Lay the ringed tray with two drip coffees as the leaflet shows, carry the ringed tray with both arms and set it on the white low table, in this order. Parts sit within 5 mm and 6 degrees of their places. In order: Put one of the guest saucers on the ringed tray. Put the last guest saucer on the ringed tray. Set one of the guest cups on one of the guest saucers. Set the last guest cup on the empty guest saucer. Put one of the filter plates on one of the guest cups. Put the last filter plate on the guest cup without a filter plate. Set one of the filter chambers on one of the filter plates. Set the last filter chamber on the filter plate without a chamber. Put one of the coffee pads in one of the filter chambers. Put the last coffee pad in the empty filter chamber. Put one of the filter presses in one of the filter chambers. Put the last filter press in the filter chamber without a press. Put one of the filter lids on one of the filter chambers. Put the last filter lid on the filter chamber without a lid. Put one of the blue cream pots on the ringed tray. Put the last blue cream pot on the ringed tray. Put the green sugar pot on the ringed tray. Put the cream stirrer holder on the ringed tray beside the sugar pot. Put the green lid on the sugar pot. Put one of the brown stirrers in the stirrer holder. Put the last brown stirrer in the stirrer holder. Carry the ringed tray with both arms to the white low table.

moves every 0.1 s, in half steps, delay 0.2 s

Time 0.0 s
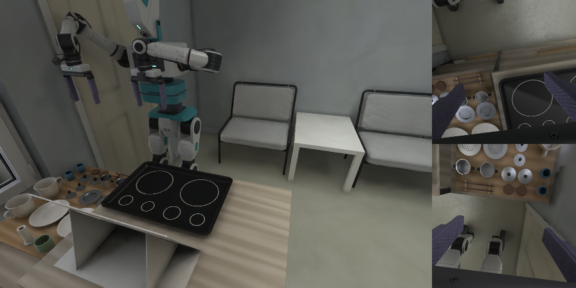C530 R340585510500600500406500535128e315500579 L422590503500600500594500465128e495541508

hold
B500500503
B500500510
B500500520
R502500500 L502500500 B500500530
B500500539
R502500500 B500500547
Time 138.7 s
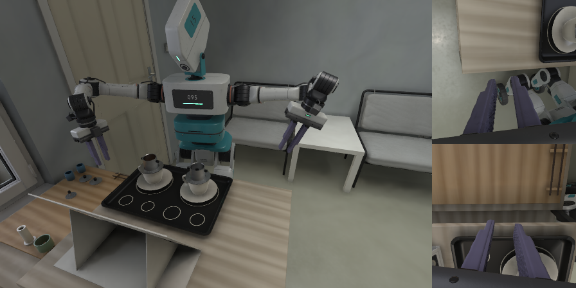C530 R370635451506600497548500588032e341572525 L564609433467594506407466516024e604575495

R411556516502510504500
R410556514502510504500
R410554514500508504500
R409554517500508504500
R411554516501508502500e498510505
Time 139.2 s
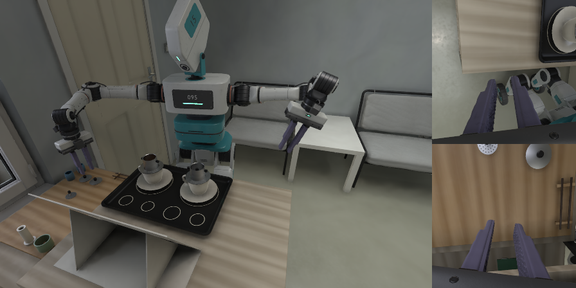C530 R345651455504600499556499583032e338579531 L564609433467594506407466516024e604575495

R410554514501510502500e500508496
R410554514500510504500e501510488
R409556517500508504500
R416550513500508504500
R449530507
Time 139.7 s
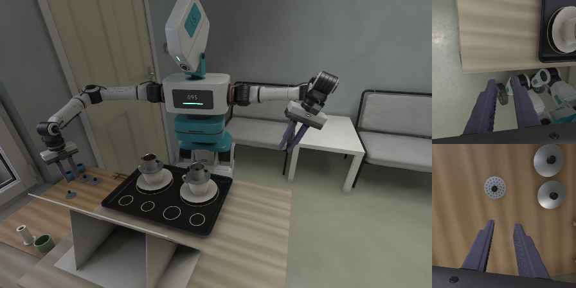C530 R319666460502600500562499578032e339583530 L564609432467594506407466516024e604575495

R485510501
hold
hold
hold
hold
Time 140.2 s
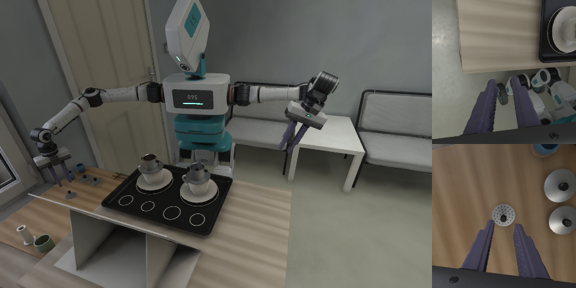C530 R310672461500600500565500576032e339584528 L564609433467594506407466516024e604575495

R497528499
R497556499
R500560500502500499500
R498548501
R499534498
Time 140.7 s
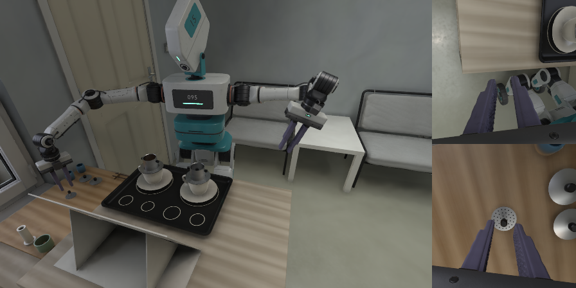C530 R310681461500600501565499576032e340587525 L564609432467594506407466516024e604575495

R500522500
R500510500
hold
hold
R500500500500502500468
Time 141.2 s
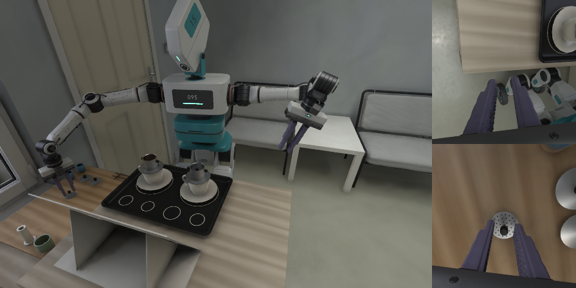C530 R310686461500600501565499576032e340589523 L564609433467594506407466516024e604575495

hold
hold
hold
hold
hold
hold
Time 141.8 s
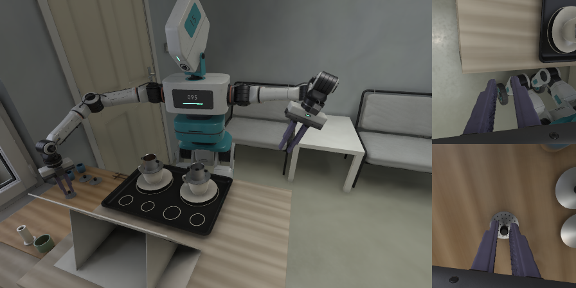C530 R310686461500600501565499576012e340589523 L564609433467594506407466516024e604575495

hold
R504472498500498500500
R511444499
R539436497500494500500
R570440494500488500500
R585442493500484500500
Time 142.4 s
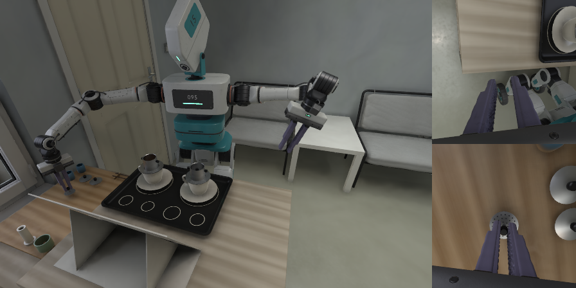C530 R314677461500600500563500577012e339586527 L564609433467594506407466516024e604575495

R591444492502482499500
R593444491502482499500e500478509
R593444491502484499500
R591444492501484497500
R592444494501484497500
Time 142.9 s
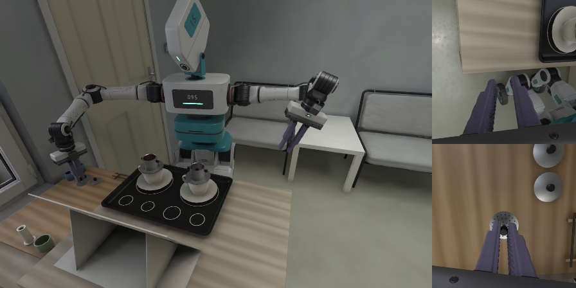C530 R339661458499600500550501587012e338580532 L564609432467594506407466516024e604575495

R593444491502484499500
R593444491502482499500
R593444491501482497500e511472469
R593442491499484498500
R591444492500484500500
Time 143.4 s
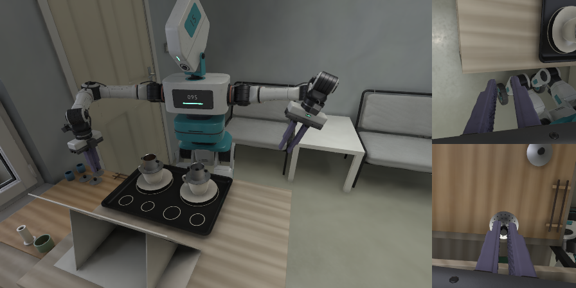C530 R364645456500600500535500594012e340575527 L564609432467594506407466516024e604575495

R591444492502484499500
R591444492502484499500
R591444492499482498500e530460454
R593444491499482498500
R593442491499484498500
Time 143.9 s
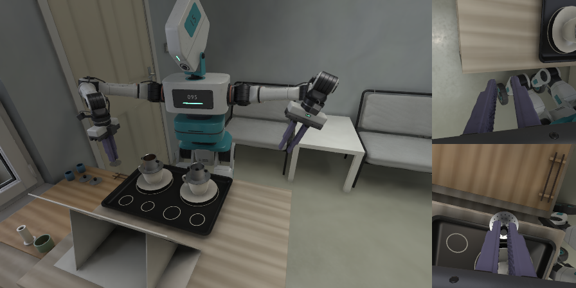C530 R390629454499600500520500598012e346566515 L564609432467594506407467516024e604575495

R590444490502484499500
R590444490502484499500
R591444492499484498500e555458454
R585448493499484498500e555458463
R552468495e535478477
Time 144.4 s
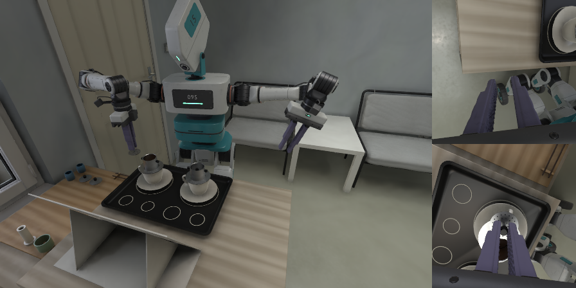C530 R415613451499600500504500600012e360555501 L564609432467594506407467516024e604575495

R517490498
R500500500499500498500
hold
R502504499
R510524497
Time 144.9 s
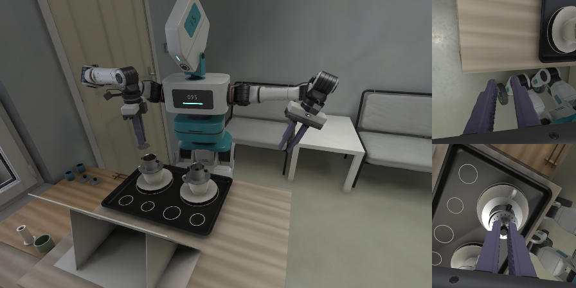C530 R422609451500600500500500600012e364552498 L564609433467594506407466516024e604575495

R518544495
R516546496
R512538498
R506528499
R502520499
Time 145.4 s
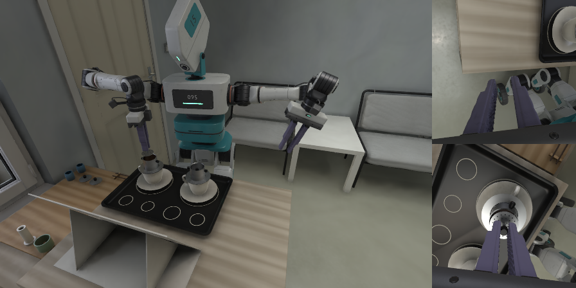C530 R425618450500600500500500600012e365555495 L564609432467594506407466516024e604575495

R500522500
R500526500
R500536500
R500542500e498512496
R500538500
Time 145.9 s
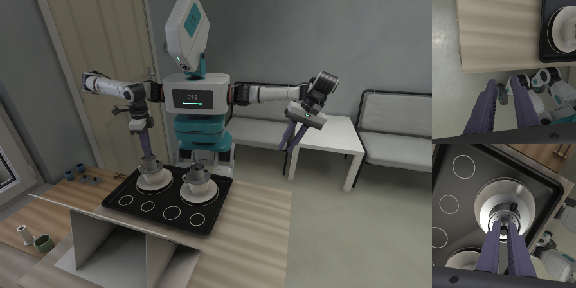C530 R426626450500600500500500600012e364558494 L564609433467594506407466516024e604575495

R500524500
R498512501
hold
hold
hold
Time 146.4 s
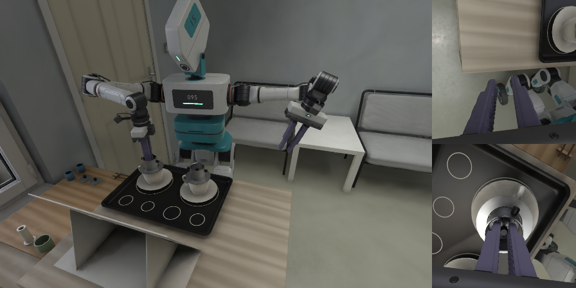C530 R425632450500600500500500600012e364560493 L564609432467594506407466516024e604575495

R500500500500500500514
R500500500500500500505
hold
hold
hold
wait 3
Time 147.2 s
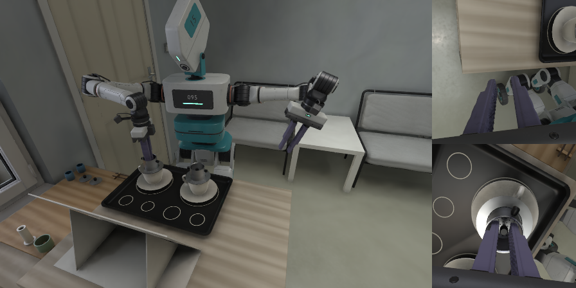C530 R425632450500600500500500600017e364560493 L564609433467594506407466516024e604575495

R500466500
R496434502
R475438509499496498500
R449462519500494496500
R422482528502494495500
R404494533501492493500e434522576
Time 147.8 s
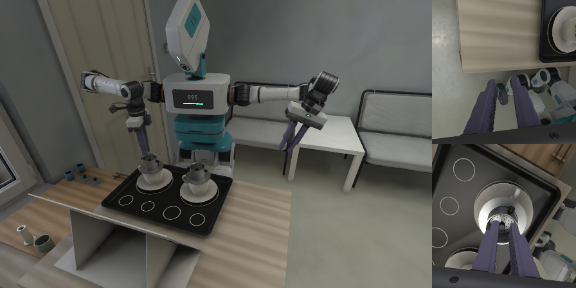C530 R420620452502600499498501600017e360558499 L564609432467594506407466516024e604575495

R399500536502492492500
R400500538502492492519
R402506537502492492500
R404512536501492493500
R407520534502492495500
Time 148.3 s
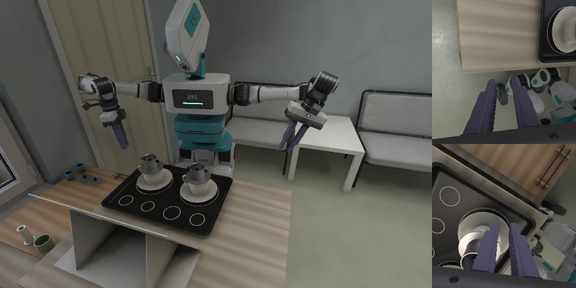C530 R393620462510599501491500600017e343567522 L564609432467594506407466516024e604575495

R411530532503492494500
R416540529503492494500
R420550529501492493500
R425560529501490493500
R426570526503490494500
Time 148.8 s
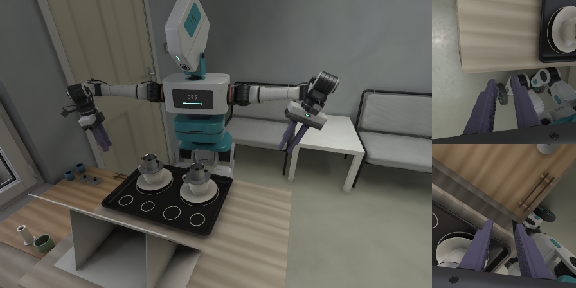C530 R369629471518598503483500598036e337578540 L564609432467594506407466516024e604575495

R427574525503492494500
R428576527501492493500
R429576529501492493500
R430574526503492494500
R429574525503492494500
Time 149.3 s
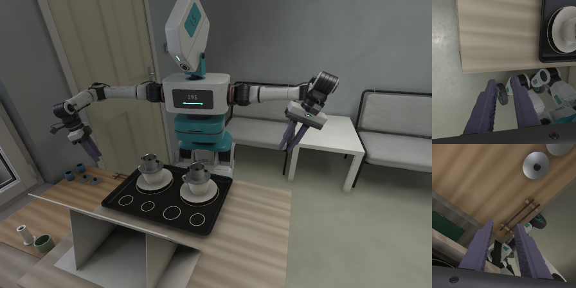C530 R348650479526596507474500597036e337584549 L564609433467594506407466516024e604575495

R429576525502492495500
R428576527502492495500
R434570524502492495500e499502469
R460542515501494497500e498500476
R487514505e499500494
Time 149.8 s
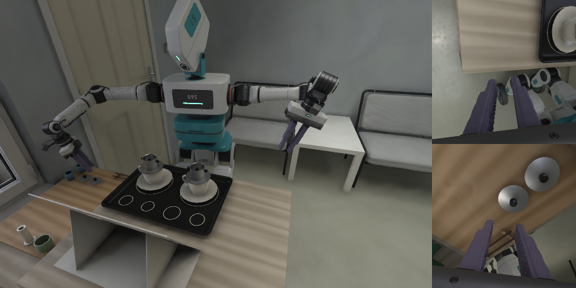C530 R329670486532594512467500594036e337586544 L564609432467594506407466516024e604574496

Re497500504
hold
hold
R511526503
R523554508
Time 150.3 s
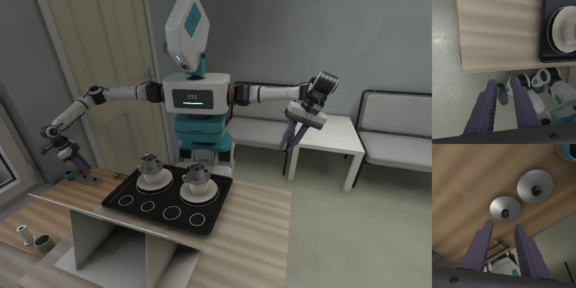C530 R327672487532594512466500594036e337586543 L564609433467594506407466516024e604575495

R518558508
R512548505
R505536502
R500524500
R500512500
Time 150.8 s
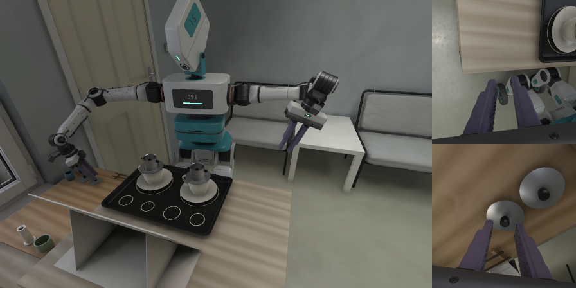C530 R331685488532594512466499594036e337588541 L564609432467594506407466516024e604575495

hold
hold
hold
R500498500500502500464
hold
R500500500
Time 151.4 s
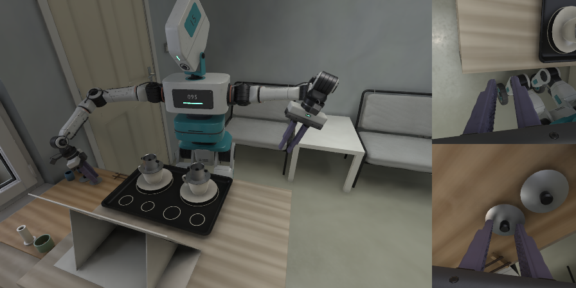C530 R331687488532594512466500594036e337589541 L564609432467594506407466516024e604575495

hold
hold
hold
hold
hold
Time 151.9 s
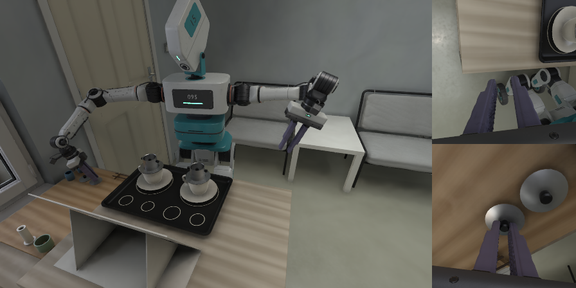C530 R331687488532594512467500594015e337589541 L564609433467594506407466516024e604575495

R502472499
R507444496
R529430487500498500500
R556430477499496498500
R571430471
R572428470502496499500
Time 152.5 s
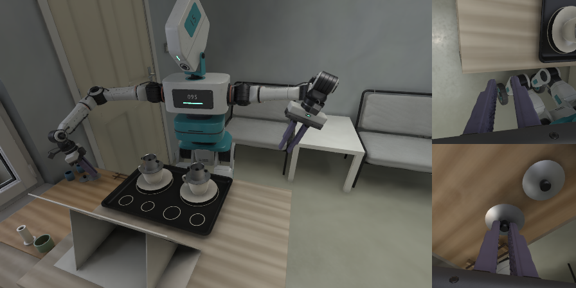C530 R336675486532594511466500594015e337586546 L564609433467594506407466516024e604575495

R572428470
R574430469501498497500
R574430469501496497500e502480474 Le499500498
R573428467
R573428467499498498500
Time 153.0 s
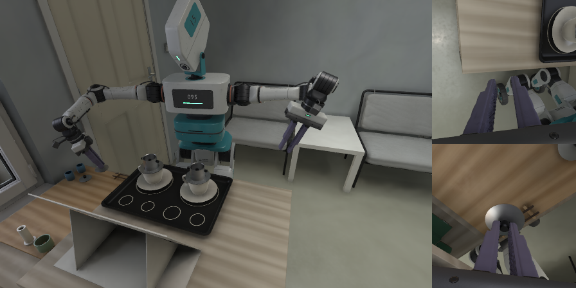C530 R356655478531594512463500593015e337583543 L564609433467594506407466516024e604575495

R572430470499496498500
R572430470
R573430467501498497500e512466450
R574430469501496497500
R574430469
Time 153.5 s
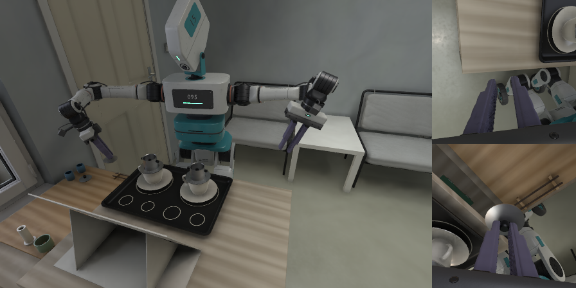C530 R376635469531594513460500592015e339576531 L564609433467594506407466516024e604575495

R576436468500496500500
R577442465
R580452464499498498500
R585462463499498498500e538464441
R588470464499496498500e545464440
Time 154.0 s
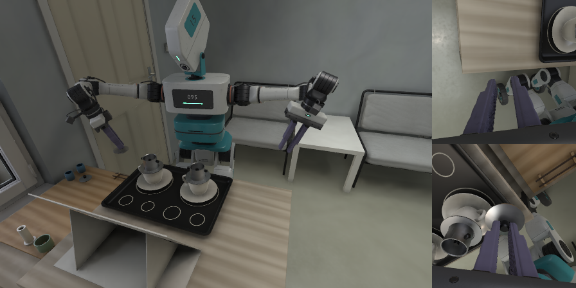C530 R397617460530594515458500591015e346566515 L564609432467594506407467516024e604575495

R590478461e548472438
R594488459499498498500e554480435
R595496458499498498500e559484436
R597498457499498498500e564486438
R598500459499496498500e572490439
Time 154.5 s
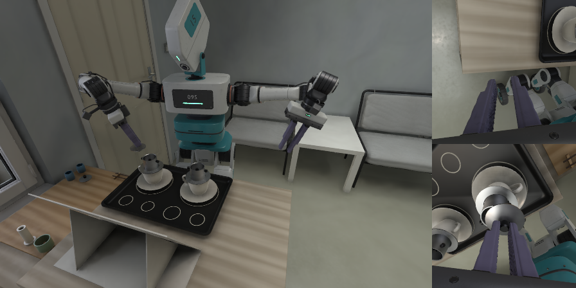C530 R423611449531594516455500589015e361559497 L564609432467594506407467516024e604575495

R598500459e576492443
R597500457497498499500e581494447
R597500457497498499500e588494453
R598500459498498501500e594502456
R598500459498496501500e602506461
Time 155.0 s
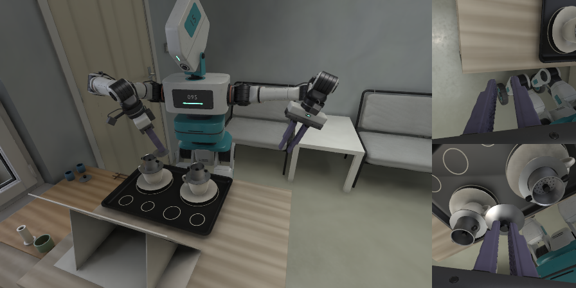C530 R450611437530594517452500588015e384557481 L564609432467594506407467516024e604575495

R590500461e601510468
R553500476e560506486
R516500491e515500499
Re496498500
R496500497499500498500
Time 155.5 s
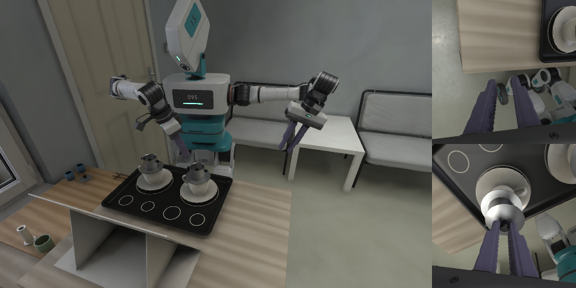C530 R471611429529594517450500587015e404558475 L564609432467594506407466515024e604575495

hold
R503502501
R519514510
R537528519
R543534520
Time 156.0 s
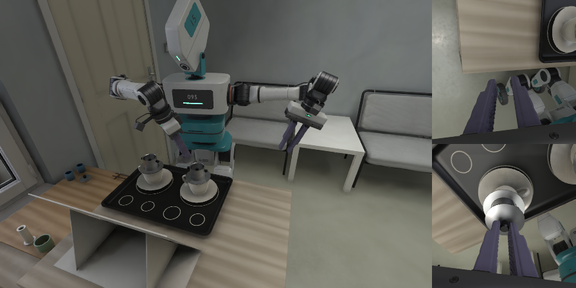C530 R471611428530594516450501587015e403559474 L564609432467594506407466516024e604575495

R539534518502500499500
R525532512
R509530504
R500522500500500500500
R500514500
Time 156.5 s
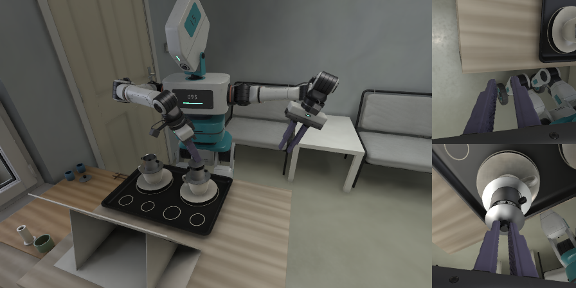C530 R481620433530594517450500587015e406562473 L564609432467594506407466516024e604575495

R500506500
hold
hold
R500498500500500500514
hold
R500500500
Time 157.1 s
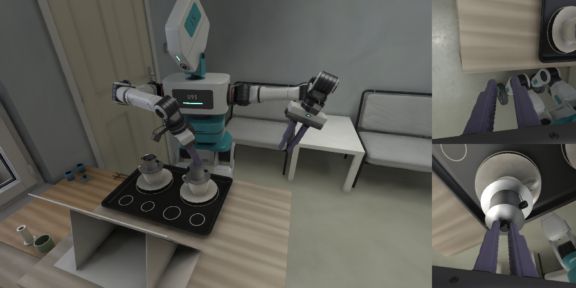C530 R481623433530594517450500587015e405563473 L564609433467594506407466516024e604575495

hold
hold
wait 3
R491470500
R477446503500502500500
R442460511498504501500e452470517
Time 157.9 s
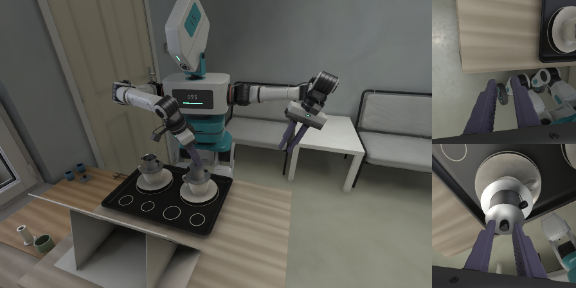C530 R480623433530594518450500587029e405562473 L564609432467594506407466516024e604575495

R409488517499504503500e418480526
R392500519499506503500e405492531
R391500520499506503508e408496536
R391500520500504504500e415498541
R391502520500504504500e421504543
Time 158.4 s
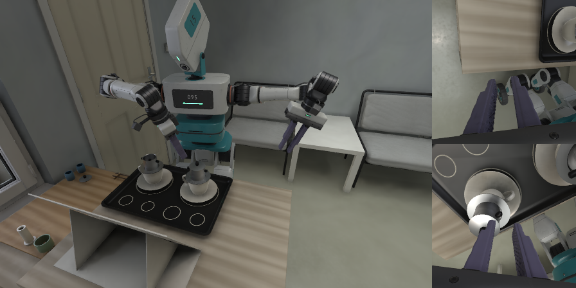C530 R459616437529595514454501589029e384557481 L564609432467594506407466516024e604575495

R391502520501506502500e425504547
R392500519501506502500
R392500519500504504500
R391500520500504504500
R392502519500506504500
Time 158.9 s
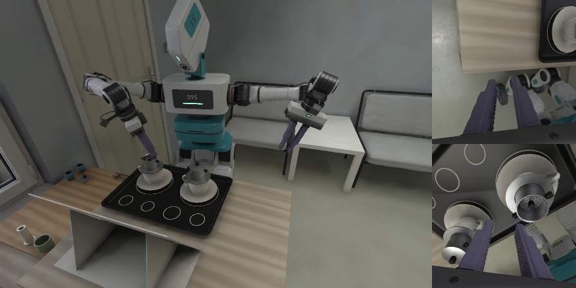C530 R429616442528595512459501591037e363559495 L564609433467594506407466516024e604575495

R393504521500506504500e452510555
R394508523500506504500e457510555
R398514525499506503500e460518556
R402524530500504504500e462524557
R407532534500504504500e466526555
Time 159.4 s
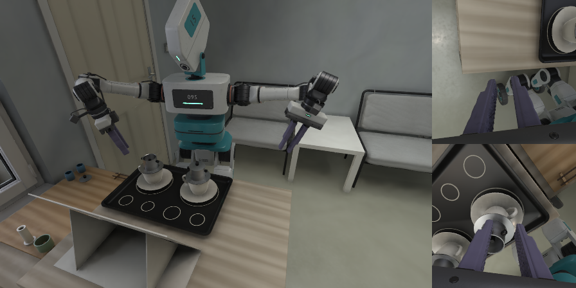C530 R399617448526596510464500593037e349563511 L564609433467594506407466516024e604575495

R411540537500506504500e468528558
R413546540500506504500
R415552544499506503500
R417556545499506503500
R419558544500506504500
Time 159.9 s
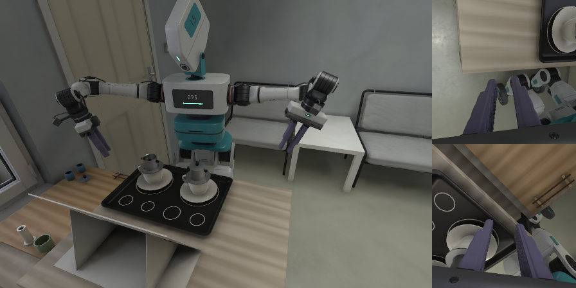C530 R374628458524597508469500595037e340572528 L564609432467594506407466516024e604575495

R419558544500506504500
R418556546500506504500
R416556547500504504500
R418558546499504503500
R419558544499506503500
